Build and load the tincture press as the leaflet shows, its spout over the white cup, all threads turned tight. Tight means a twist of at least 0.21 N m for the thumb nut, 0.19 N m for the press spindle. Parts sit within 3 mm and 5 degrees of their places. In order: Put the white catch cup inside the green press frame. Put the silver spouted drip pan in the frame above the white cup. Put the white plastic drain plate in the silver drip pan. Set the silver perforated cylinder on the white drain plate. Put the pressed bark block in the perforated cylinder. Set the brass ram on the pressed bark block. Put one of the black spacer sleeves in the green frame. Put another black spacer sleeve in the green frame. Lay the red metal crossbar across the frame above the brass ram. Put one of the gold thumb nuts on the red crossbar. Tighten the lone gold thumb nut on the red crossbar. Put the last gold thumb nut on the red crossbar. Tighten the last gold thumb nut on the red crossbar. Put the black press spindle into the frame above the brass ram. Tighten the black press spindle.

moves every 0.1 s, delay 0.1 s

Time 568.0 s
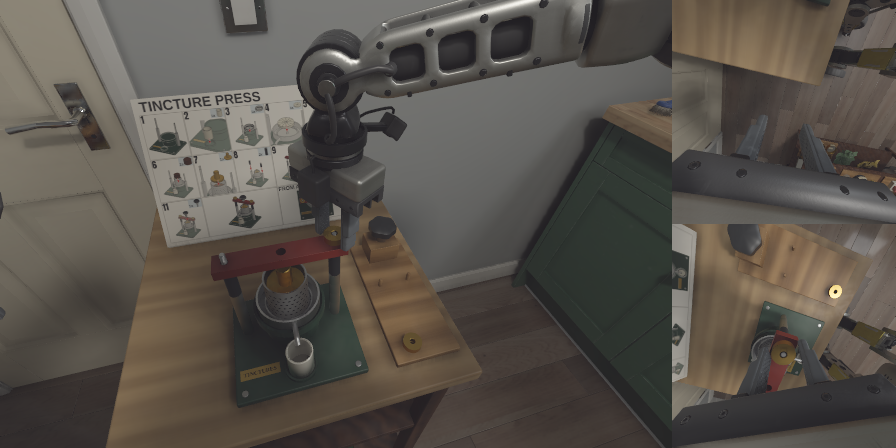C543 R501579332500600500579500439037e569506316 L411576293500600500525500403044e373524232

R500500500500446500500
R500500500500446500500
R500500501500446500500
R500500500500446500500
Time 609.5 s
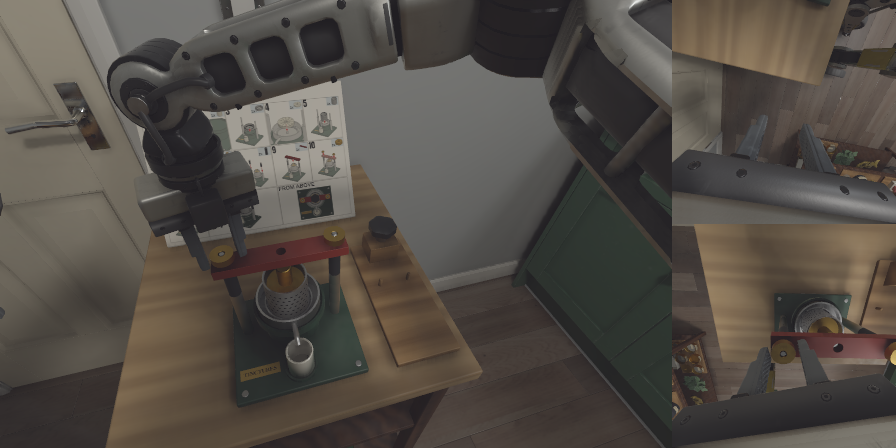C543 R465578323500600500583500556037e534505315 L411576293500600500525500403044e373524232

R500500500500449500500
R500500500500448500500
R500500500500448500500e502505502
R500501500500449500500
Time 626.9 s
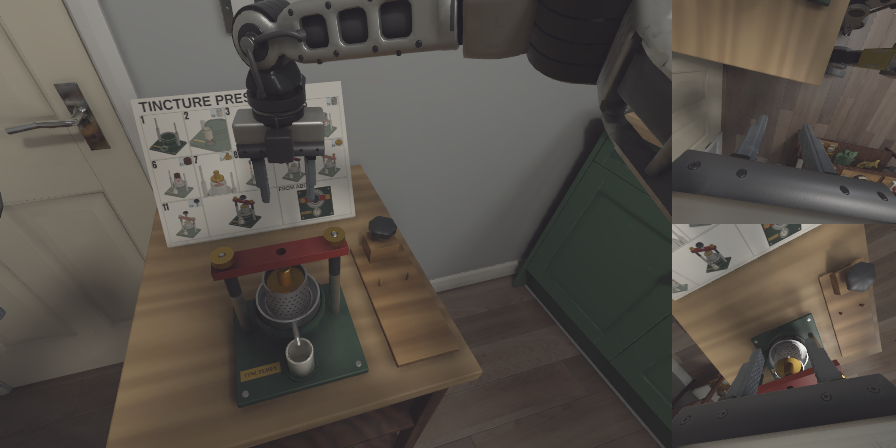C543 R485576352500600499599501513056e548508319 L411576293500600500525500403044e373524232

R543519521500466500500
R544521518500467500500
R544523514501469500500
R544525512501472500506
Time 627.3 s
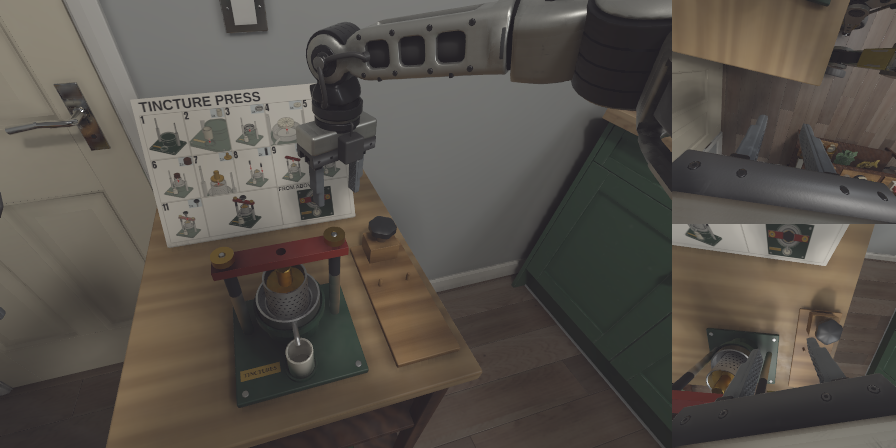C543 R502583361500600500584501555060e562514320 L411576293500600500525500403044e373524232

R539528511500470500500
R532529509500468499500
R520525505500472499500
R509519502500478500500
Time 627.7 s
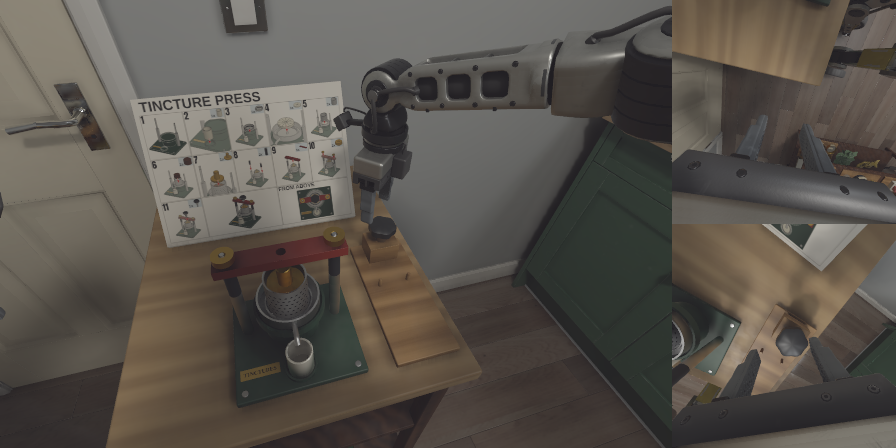C543 R521596366500600500546500589066e572521319 L411576293500600500525500403044e373524232

R503510501500488500500
R501503501500496500503
hold
hold
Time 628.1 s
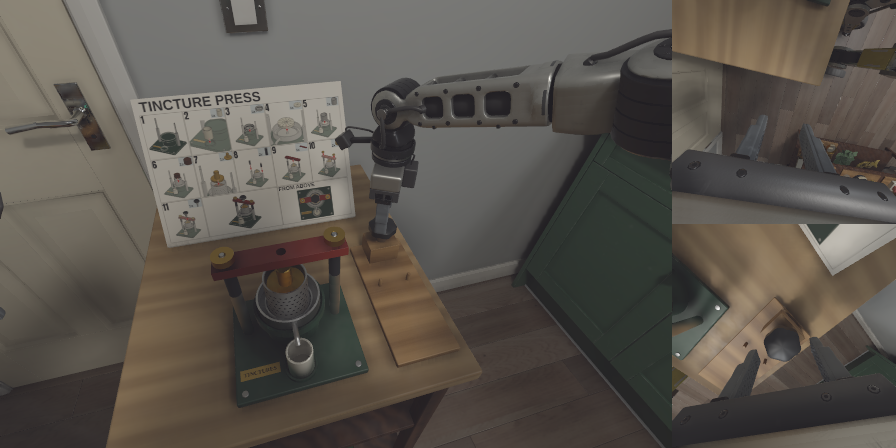C543 R524601367500600500526500597069e573525319 L411576293500600500525500403044e373524232

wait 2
R500501499
R500503499
R500506499
R500506499500501500500
R500506499
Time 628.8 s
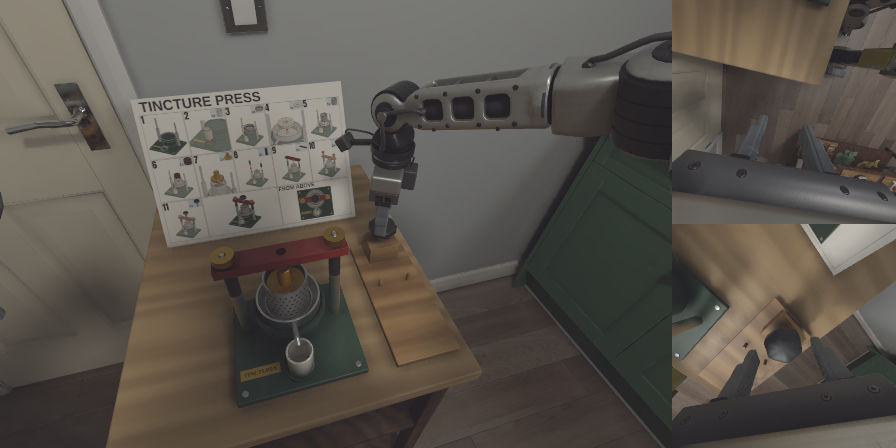C543 R524602367500600500526500597069e573525319 L411576293500600500525500403044e373524232

R500505499
R500505500
R500505500
R500506500
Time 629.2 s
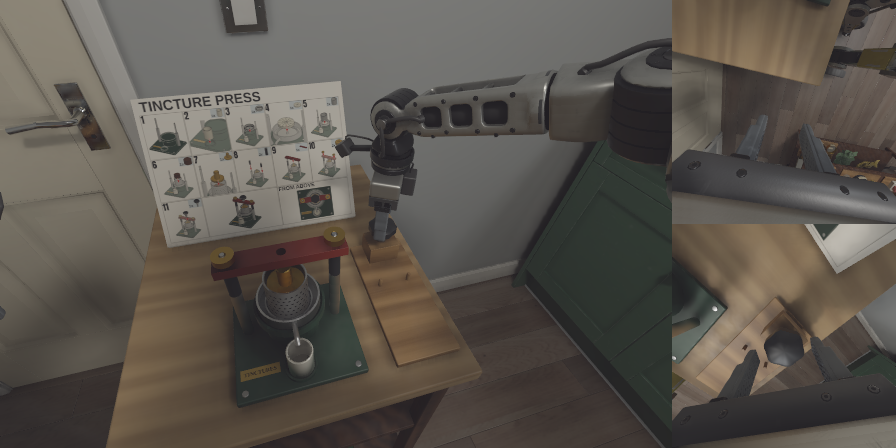C543 R524605366500600500527500596069e573526319 L411576293500600500525500403044e373524232

R500506500
R500504500
R500502500
hold
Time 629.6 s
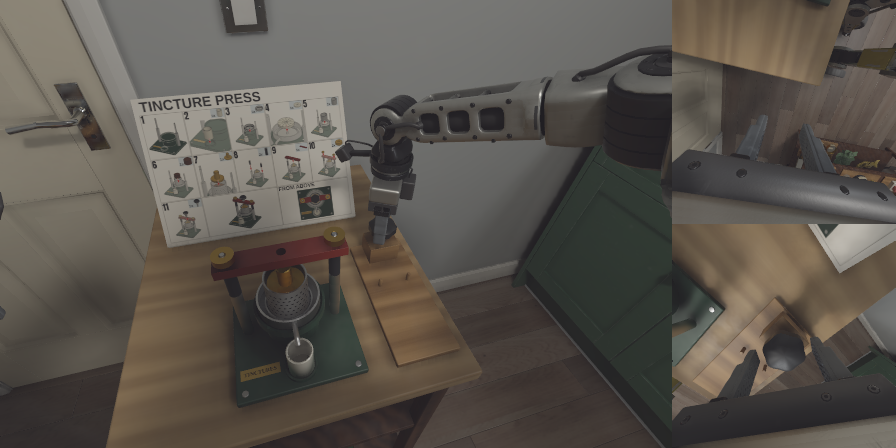C543 R524607366500600500527500596069e573527319 L411576293500600500525500403044e373524232

R500500500500500500474
hold
hold
hold
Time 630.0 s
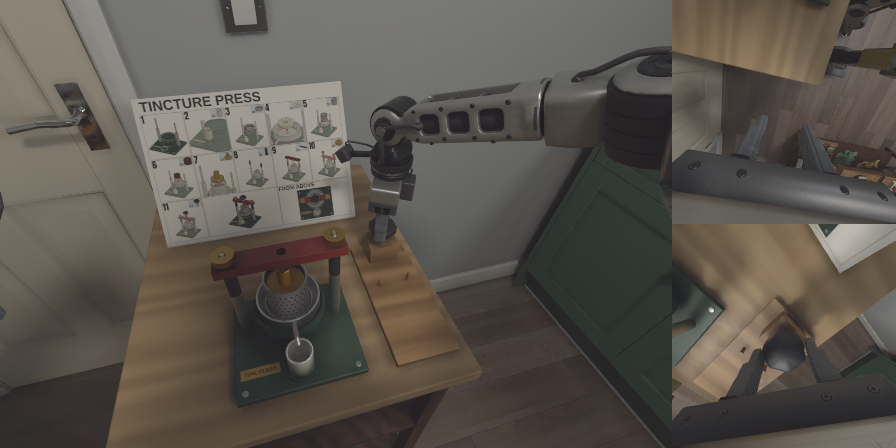C543 R524607366500600500527500596051e573528319 L411576293500600500525500403044e373524232

hold
hold
R500492500e499491500
R500484500e503488498
R500479500
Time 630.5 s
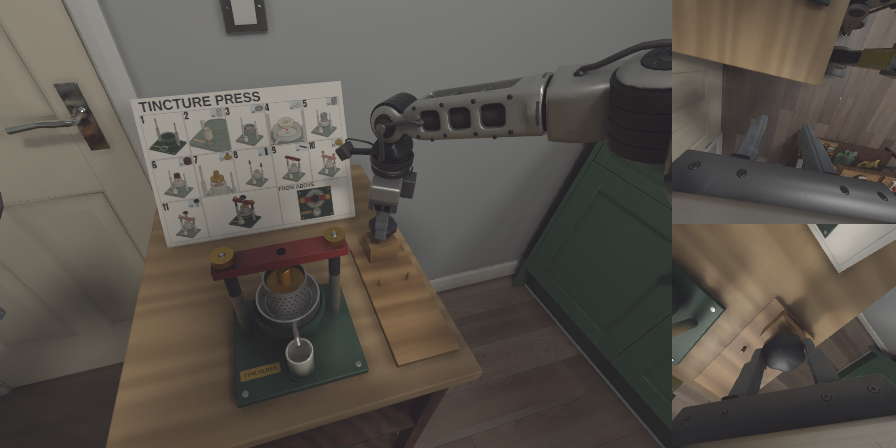C543 R524605366500600500527500596051e573526319 L411576293500600500525500403044e373524232

R501478500
R502473504
R504468506
R505460509
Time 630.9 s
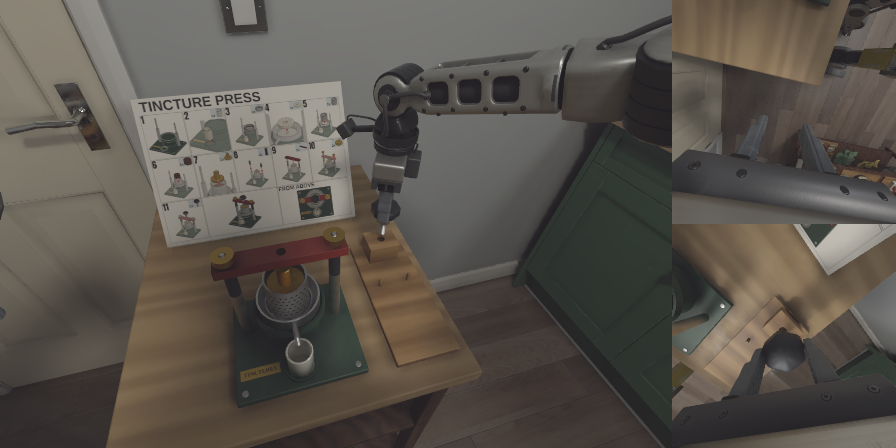C543 R525594367500600500527500596051e574522318 L411576293500600500525500403044e373524232

R503455509500498500500
R495460504500487500500
R486470498500475500500
R480478494500469500500
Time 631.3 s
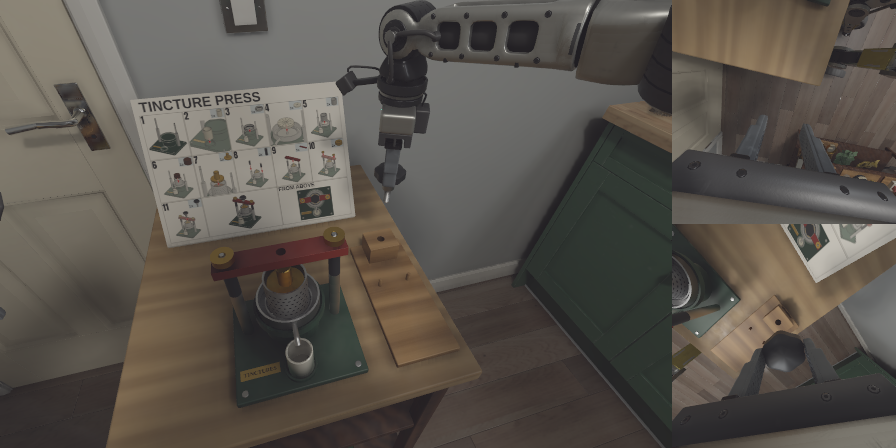C543 R524577370500600500514500599051e574515318 L411576293500600500525500403044e373524232

R476481492500466500500
R471482489500465500500e483490501
R468483487500465500500
R467486485500464500500
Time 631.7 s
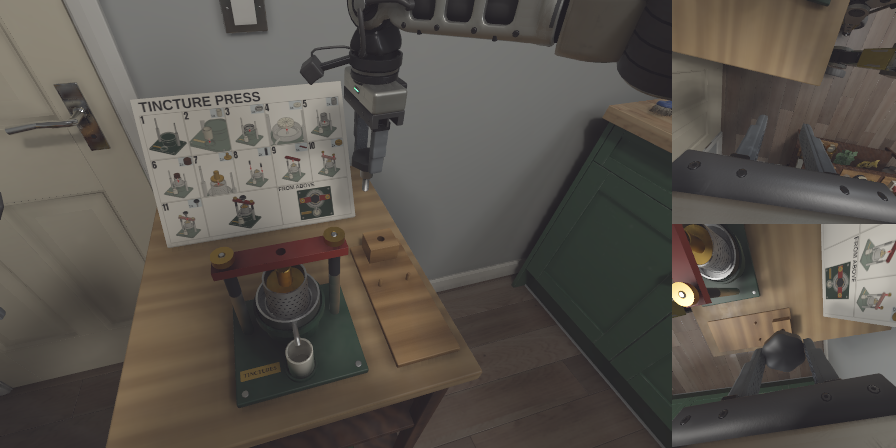C543 R514569366500600500469500595051e568511318 L411576293500600500525500403044e373524232

R469487483500464500500
R472489482500465500500
R474490481500465500500
R476492479500465500500
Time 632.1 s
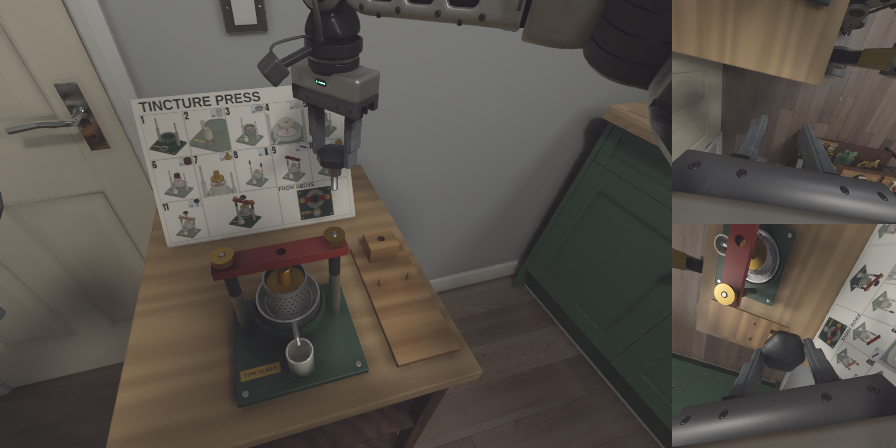C543 R499563358500600500421500561051e561509319 L411576293500600500525500403044e373524232

R479493477500465500500
R482495476500465500500
R485497474500465500500e496496499
R486498469499465500500e498497499
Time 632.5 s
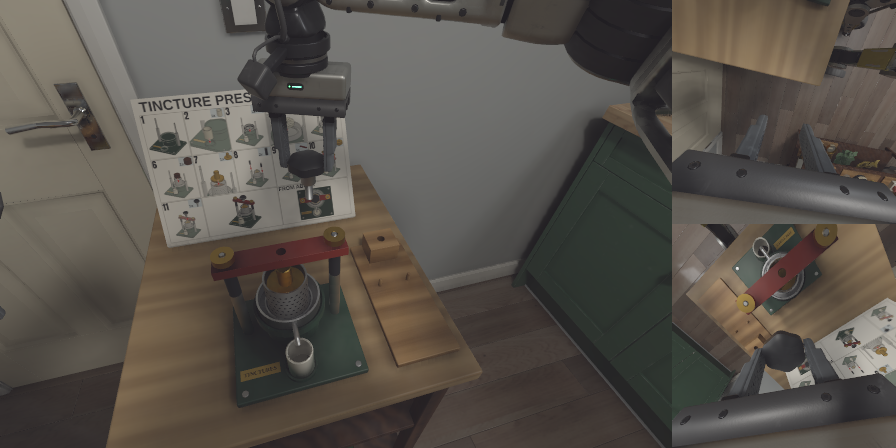C543 R491561350500600500402500518051e557508319 L411576293500600500525500403044e373524232

R486499464499466500500e498497499
R487501463500466500500
R488502465500465500500
R492504475499466500500
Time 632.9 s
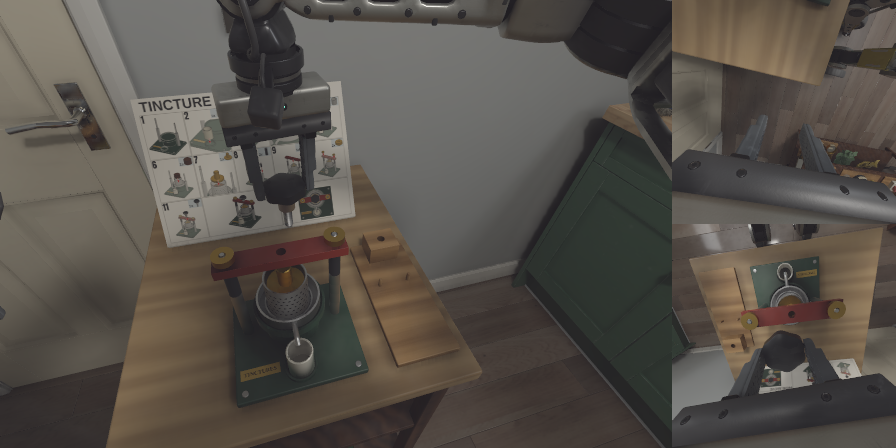C543 R484561333500600501409500460051e555507318 L411576293500600500525500403044e373524232

R495505486499470500500
R498504494500482500500
hold
R500500500500499500500
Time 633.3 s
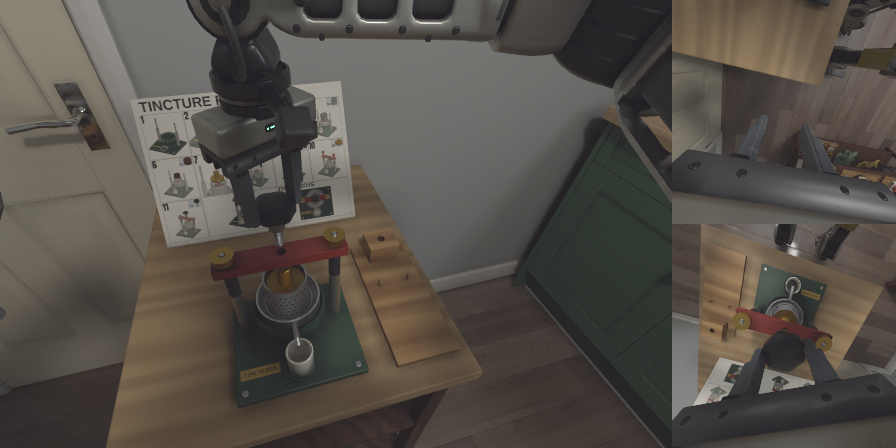C543 R483562327500600500428500431051e554509319 L411576293500600500525500403044e373524232

hold
hold
hold
R500502500
R500504500
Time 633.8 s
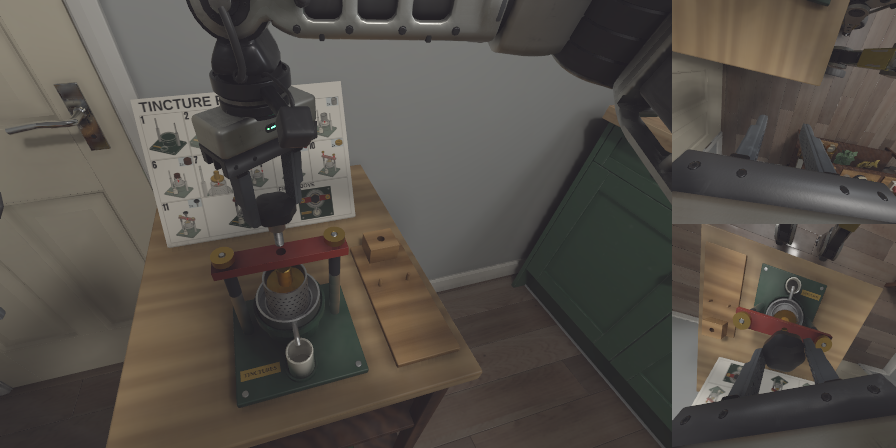C543 R483562327500600500429500430051e554509319 L411576293500600500525500403044e373524232

R500505500
R500505500
R501506500
R501506500
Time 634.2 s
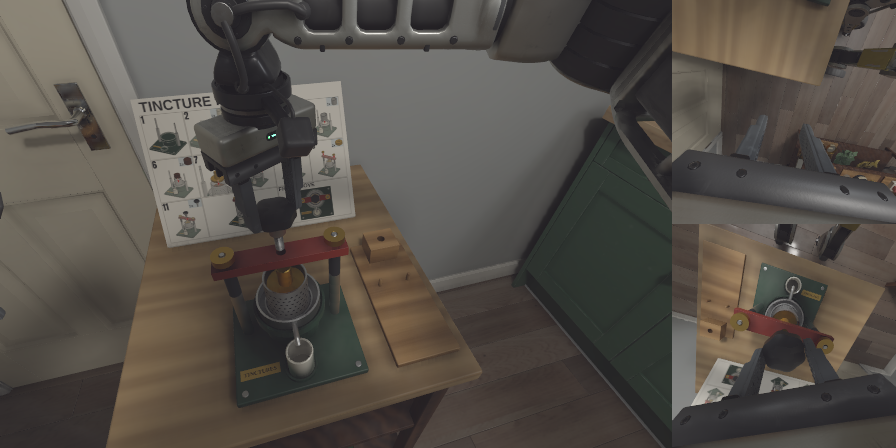C543 R482565327500600500429500430051e554510319 L411576293500600500525500403044e373524232

R500505500
R500505500
R500505500
R500505500
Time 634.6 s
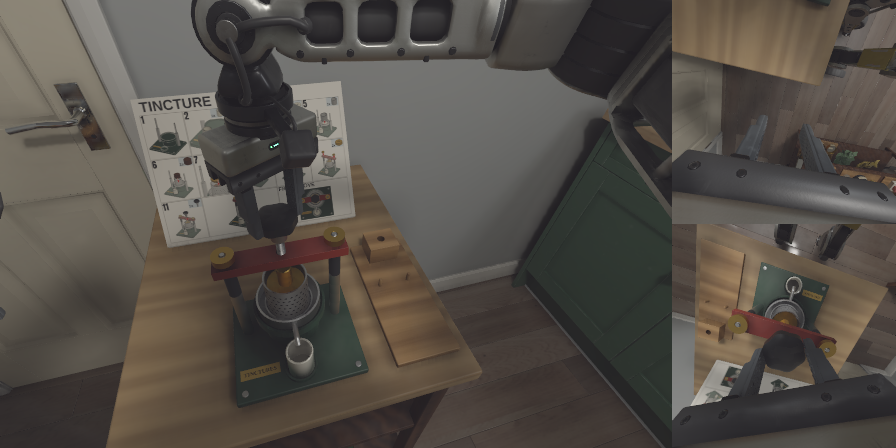C543 R483567327500600500429500430051e554511320 L411576293500600500525500403044e373524232

R500506500
R500506500
R500505500
R500504500
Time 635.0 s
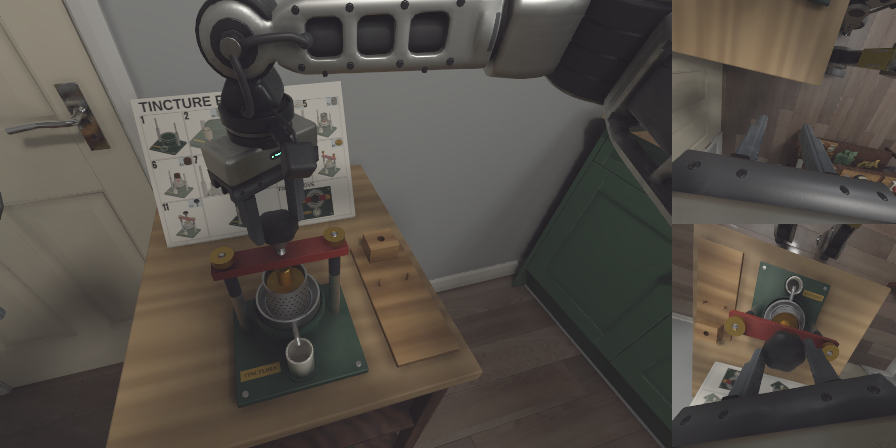C543 R483570327500600500429500430051e554512320 L411576293500600500525500403044e373524232

R500503500
hold
hold
R500501500500508500500
R500500500500518500500e501496499
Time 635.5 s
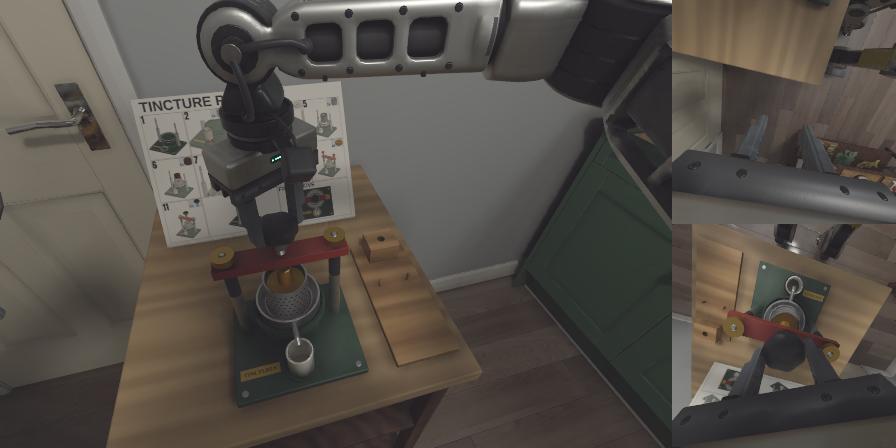C543 R483571327500600500429500430051e554513320 L411576293500600500525500403044e373524232

R500500500500533500500
R501500500500547500500
R501500501500553500500e500492498
R501500501500555500500
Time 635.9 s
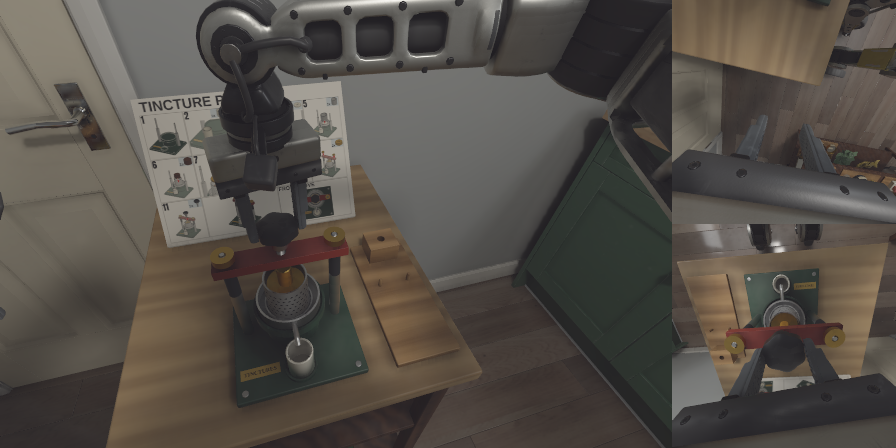C543 R483571327500600500405500470051e554511320 L411576293500600500525500403044e373524232

R501500501500555500500
R501500501500555500500
R501500501500555500500e500490497
R501500501500554500500
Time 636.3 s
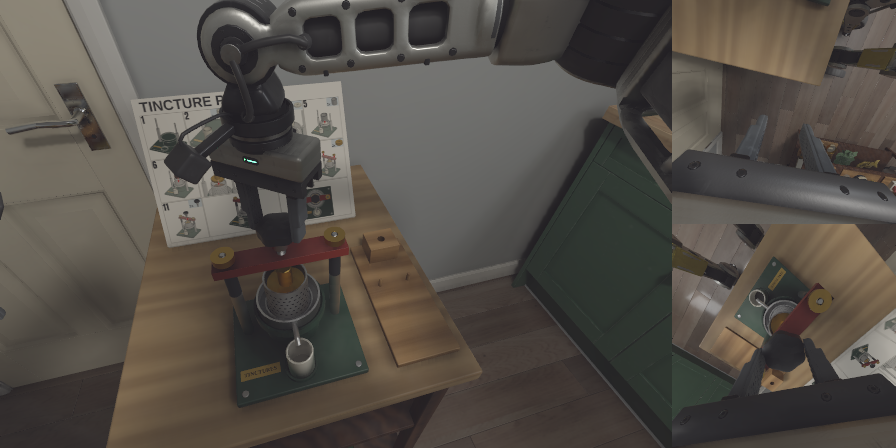C543 R482571327500600500413500549051e554508319 L411576293500600500525500403044e373524232

R501500501501554500500
R502500501501555500500
R502500500500555500500e498489496
R502500500500555499500
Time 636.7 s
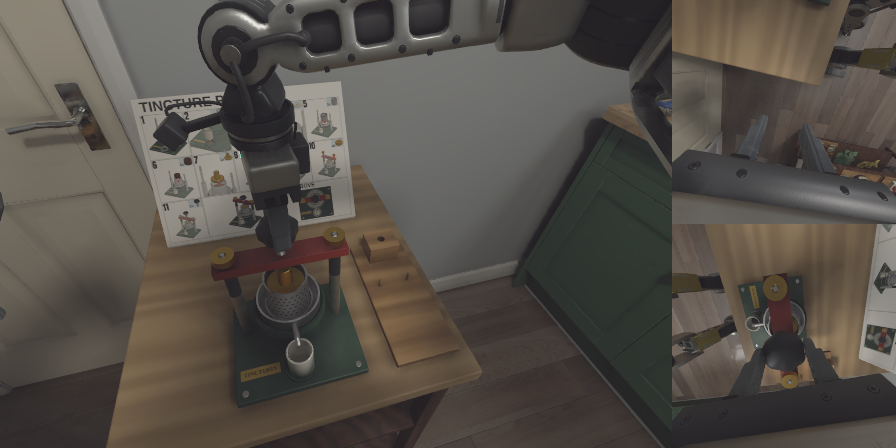C543 R482571327500600500477500597051e553505318 L411576293500600500525500403044e373524232

R502500500500555499500
R502500500500555499500
R502500500500554499500
R502500500500554499500e495487494
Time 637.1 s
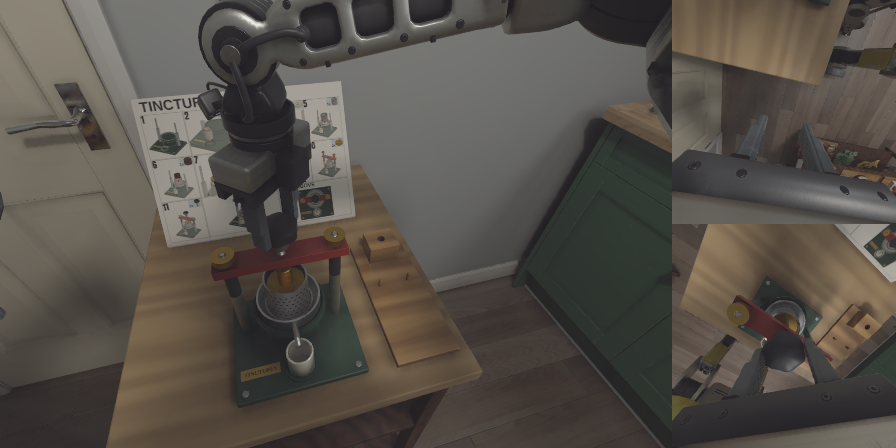C543 R482571327499600500547500588051e552500316 L411576293500600500525500403044e373524232

R502500499500555499500
R502500499500555499500
R502500499500554499500
R501500499499554500500e493486492
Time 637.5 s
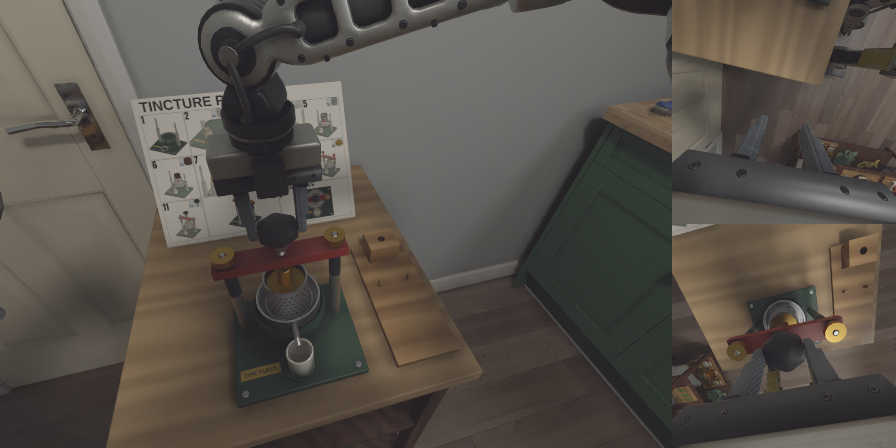C543 R483571327499600500597500526051e551495313 L411576293500600500525500403044e373524232

R501500499499555500500
R501500499500555499500
R501500499500555499500
R501500499500553500500
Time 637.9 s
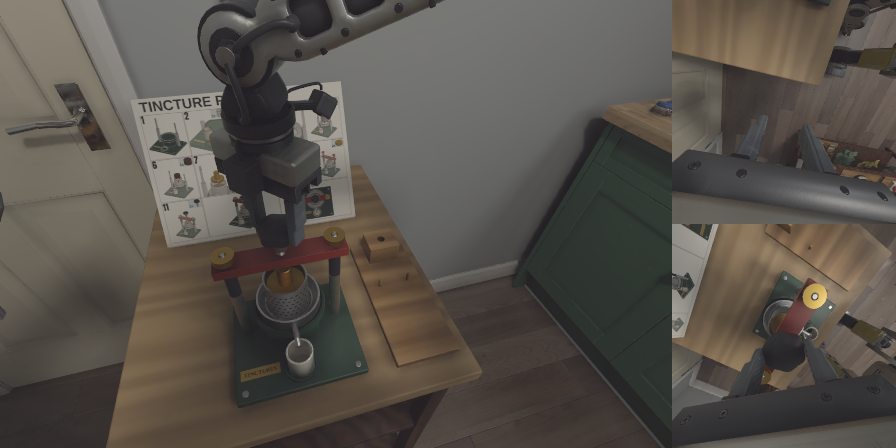C543 R482571327500600500579500438051e547489310 L411576293500600500525500403044e373524232

R501500499500543500500
R501501499500531499510
R501500500500516499508
R501500500500505500500
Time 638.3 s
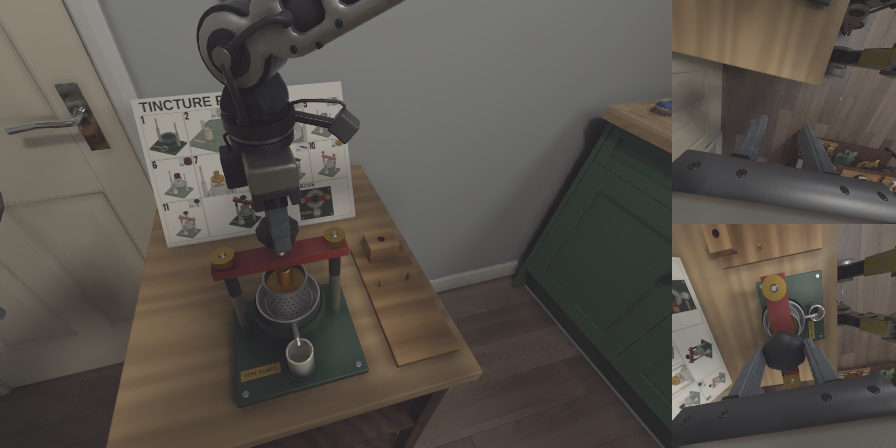C543 R483571327500600500526500403052e544485307 L411576293500600500525500403044e373524232

hold
R499500500500499500500
R499500500500492500500
R500500500500482500500
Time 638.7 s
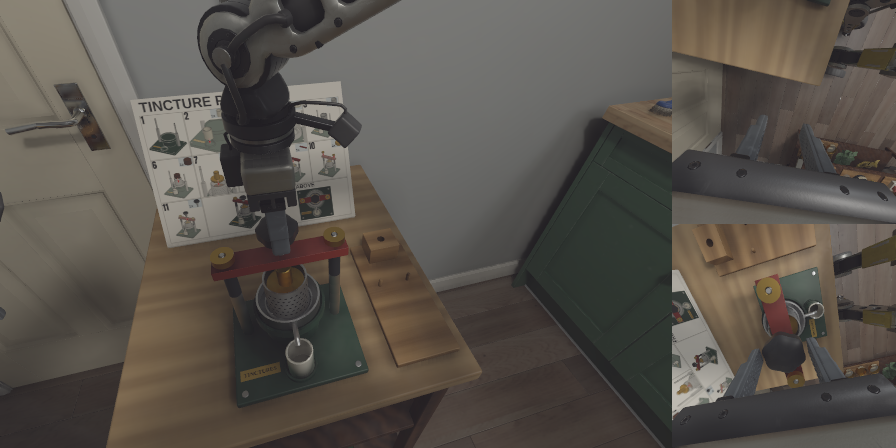C543 R483571327500600500521500402059e544485306 L411576293500600500525500403044e373524232

R500500500500467500500
R500500500500454500500
R500501500500447500500
R500501500500446500500
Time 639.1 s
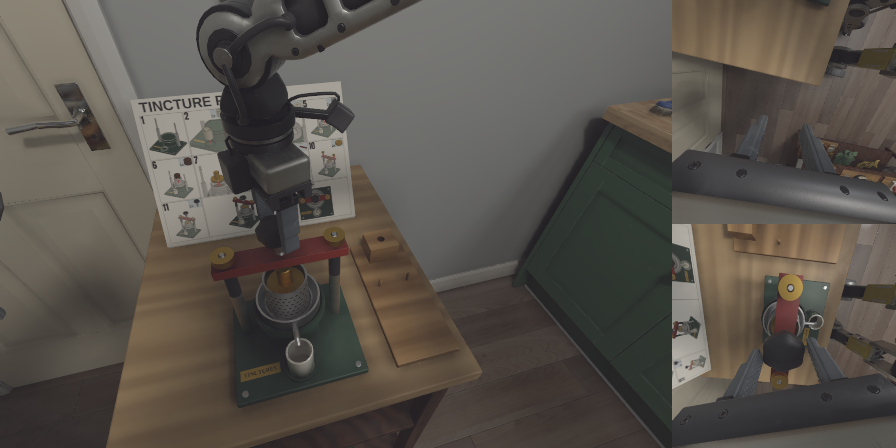C543 R483571327500600500563500422059e547488309 L411576293500600500525500403044e373524232

R500500500500446500500
R500499500500446500500
R500500500500446500500e503510505
R500501500500446500500
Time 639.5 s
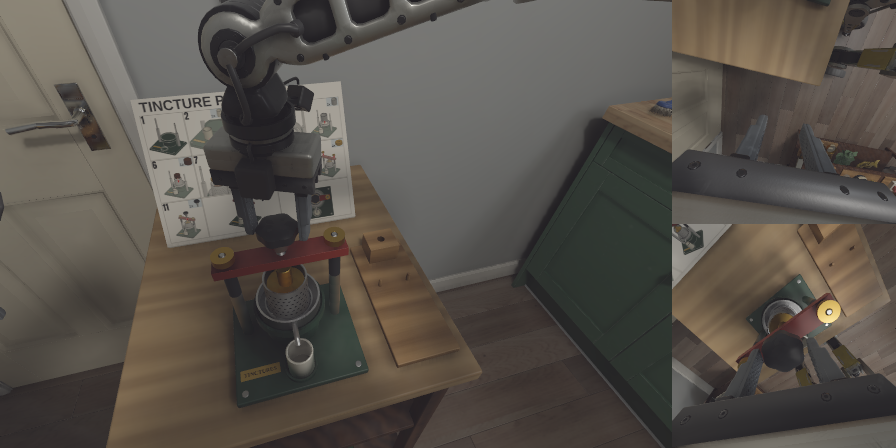C543 R483571327500600500600500493059e550494313 L411576293500600500525500403044e373524232

R500500500500446500500
R500500500500446500500
R500500500500446500500
R500500500500446500500
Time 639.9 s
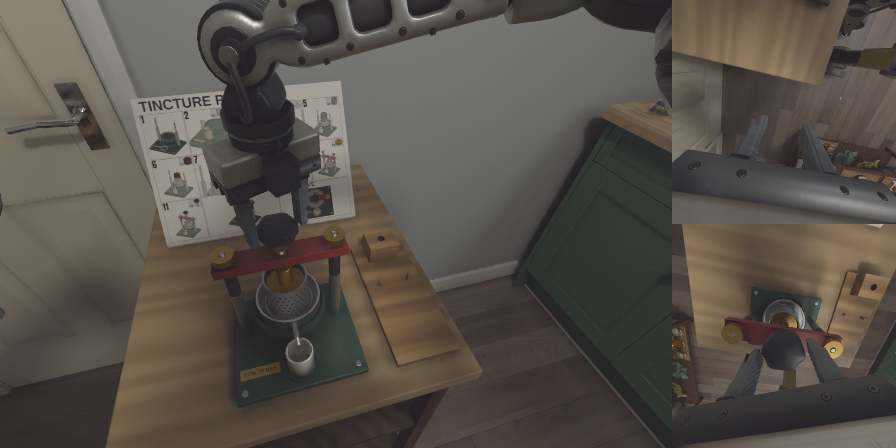C543 R483571327500600500573500568059e552499315 L411575293500600500525500403044e373524232

R500500500500446500500e502509504
R500500500500446500500
R500500500500446500500
R500500500500446500500e502506502
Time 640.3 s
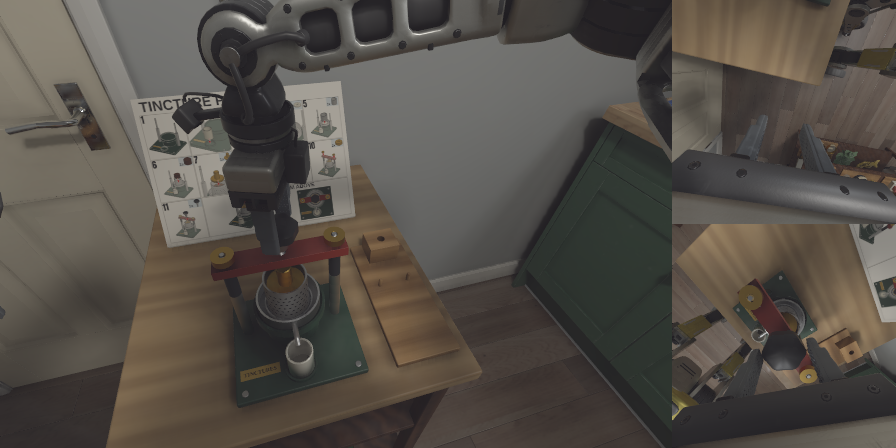C543 R483571327500600500501500600059e553504317 L411576293500600500525500403044e373524232

R500500500500446500500
R500500500500446500500
R500501500500446500500
R500500500500446500500
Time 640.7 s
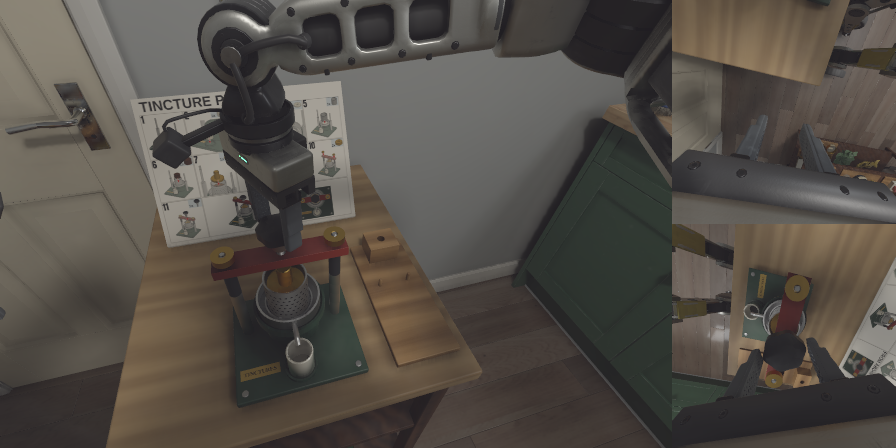C543 R483571327500600500428500569059e554507319 L411576293500600500525500403044e373524232

R500500500500446500500
R500500500500446500500e501504501
R500500500500446500500
R500500500500448500500
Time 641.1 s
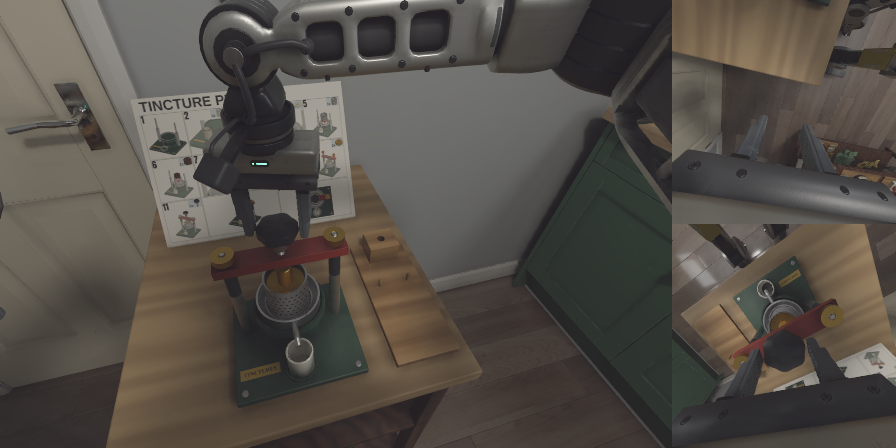C543 R483571327500600500400500495059e554510319 L411576293500600500525500403044e373524232

R500500500500457500500
R500500500500469500500
R500500500500484499500
hold
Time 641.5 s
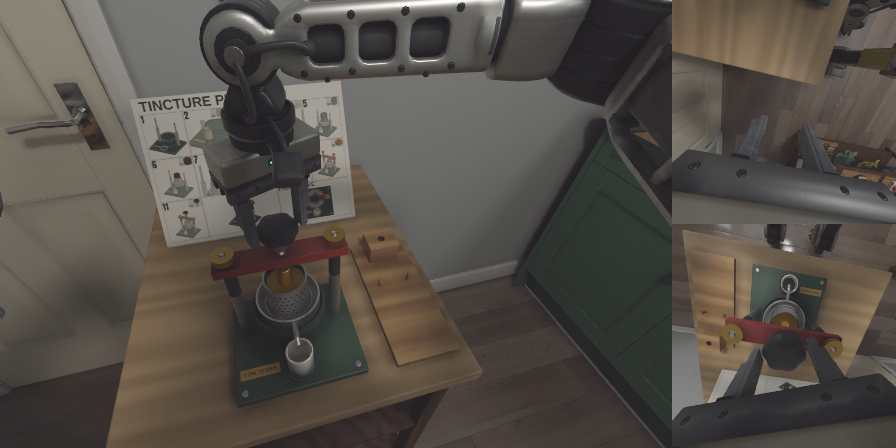C543 R483571327500600500423500436059e555513320 L411576293500600500525500403044e373524232

hold
R500500500500500500487
hold
hold
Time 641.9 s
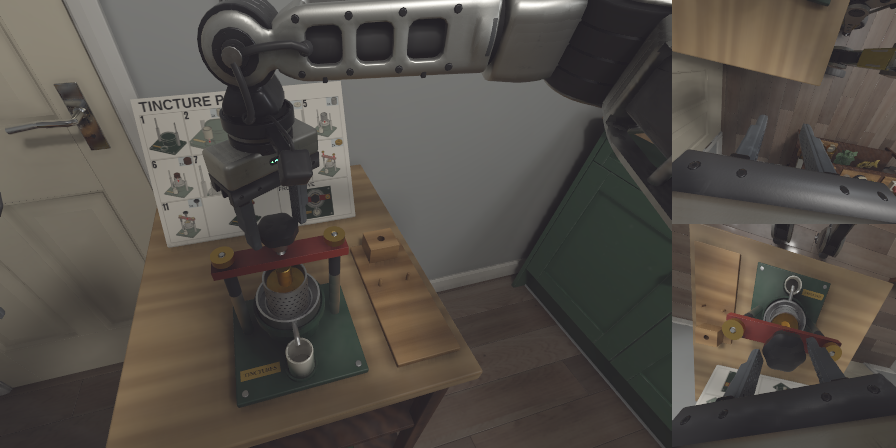C543 R483571327500600500426500433052e554513320 L411576293500600500525500403044e373524232

hold
R500500500500500500493
R500500500500500500504
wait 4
R500500500500508500500
R500500500500518500500
R500500501500533500500
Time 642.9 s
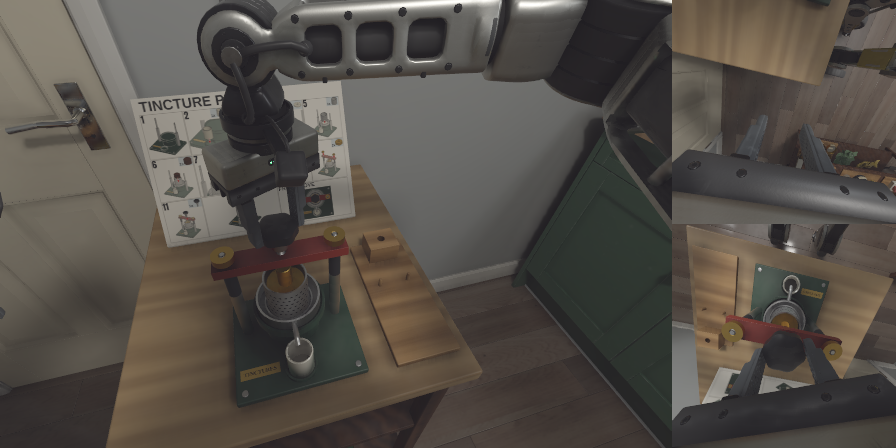C543 R482571327500600500421500439051e554513320 L411576293500600500525500403044e373524232

R500500501500547500500e500492498
R500500501500553500500
R500500501500554500500
R500500501501554500500
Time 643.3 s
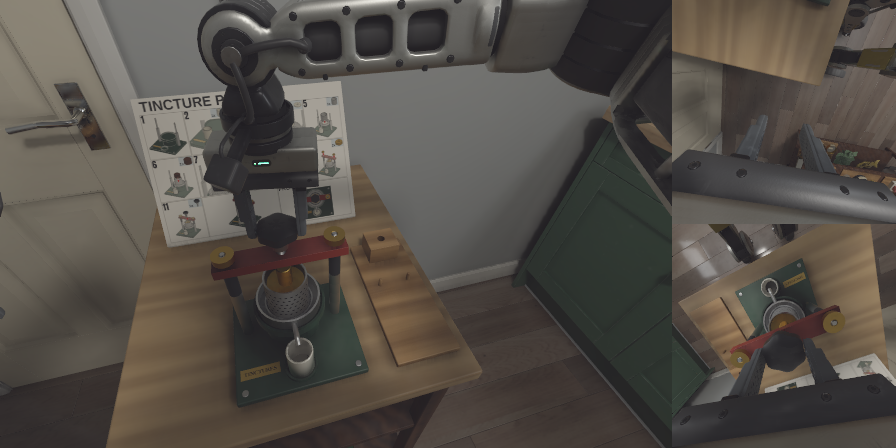C543 R482571327500600500400500504051e554510320 L411576293500600500525500403044e373524232

R501500501501554500500e500492498
R501500501500554500500
R501500500500554500500e499490497
R501500500500555500500
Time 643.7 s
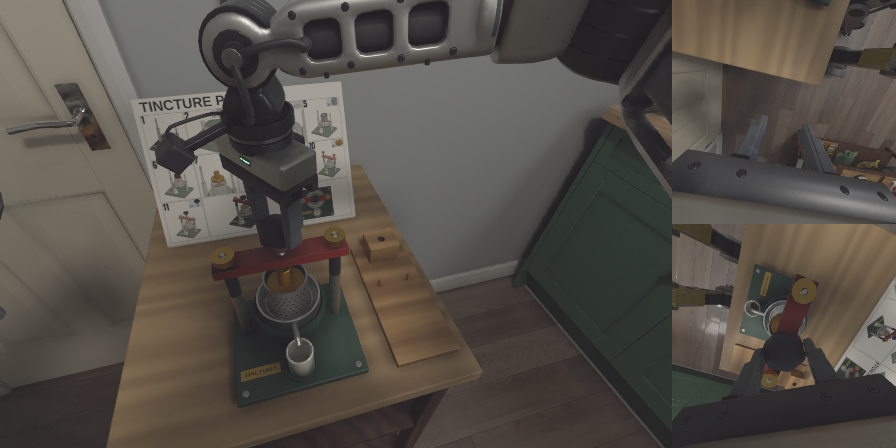C543 R482572327500600500434500575051e554508319 L411576293500600500525500403044e373524232

R501500500500555500500
R501500500500554500500
R501500500500554499500e497489496
R501500500500554499500
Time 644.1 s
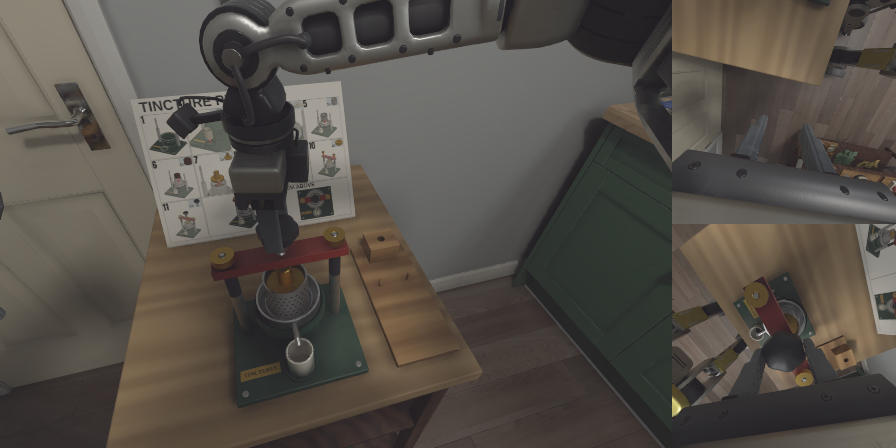C543 R482572327499600500510500600051e553504318 L411576293500600500525500403044e373524232

R501500500500554499500
R501500500500554500500
R501500500500554500500e496487494
R501500500500554499500
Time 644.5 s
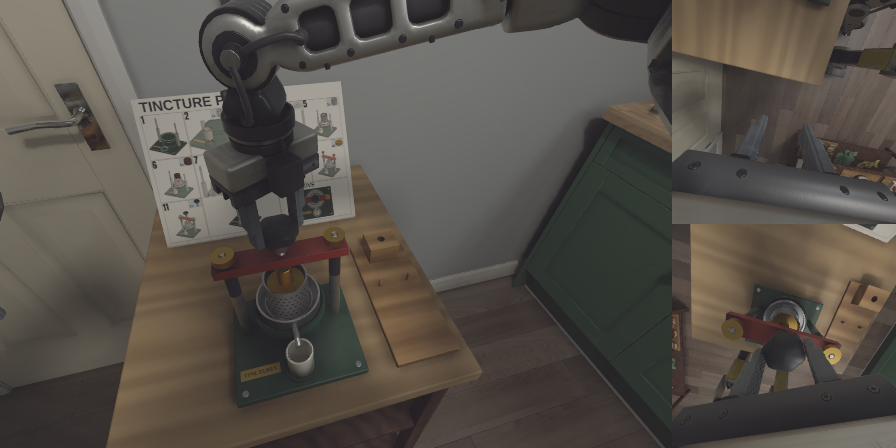C543 R482572327499600500579500561051e552500316 L411576293500600500525500403044e373524232

R501500500500554499500
R501500500500554500500
R501500500500554500500
R501500500500554499500
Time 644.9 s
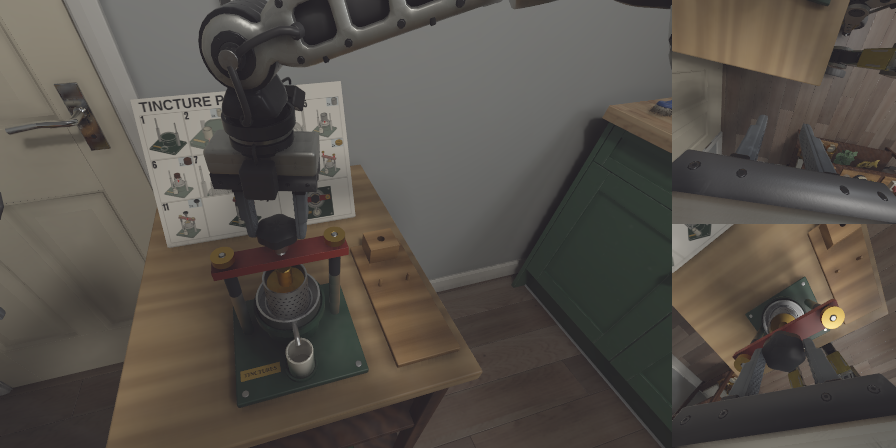C543 R482572327500600500599500485051e550495313 L411576293500600500525500403044e373524232

R500500500500555499500e491486491
R500500500500555500500
R500500500500552500500
R500500500500542499500
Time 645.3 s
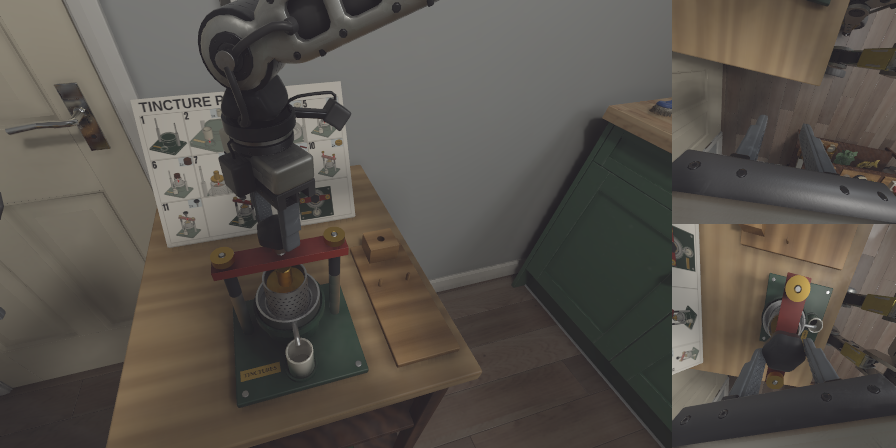C543 R482572327500600500556500417051e547489310 L411576293500600500525500403044e373524232

R500500500500531500510
R500500500500517500508
hold
hold
